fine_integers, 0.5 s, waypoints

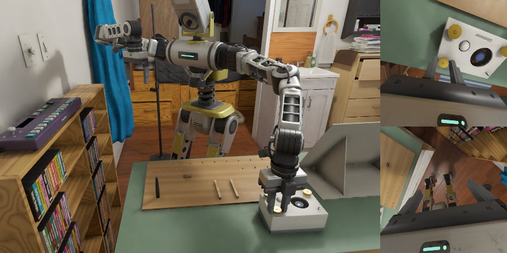R 320 -118 327, 0 0 -100, 0 -100 0, 110. L 440 594 81, 0 0 -100, -74 67 1, 29. Base. Camera 1013 748 569, -71 -58 -40, -63 78 0
32036,-11826,32707,-31411,4,1,11000,43954,59393,8145,12674,-28710,-70,2928,0,0,0

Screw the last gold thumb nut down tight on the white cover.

32031,-11832,32678,-31411,4,4,11000,42020,58342,12522,16466,-26723,-79,3228,2,4,-2
